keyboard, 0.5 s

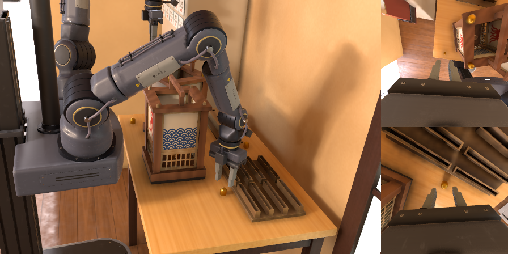R 155 698 1048, 0 100 0, 75 0 -66, 40. L -126 392 1572, 0 100 0, 33 0 -95, 20. Base. Camera 756, 3 44 90, 100 -6 0

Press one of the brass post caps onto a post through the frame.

R> f8
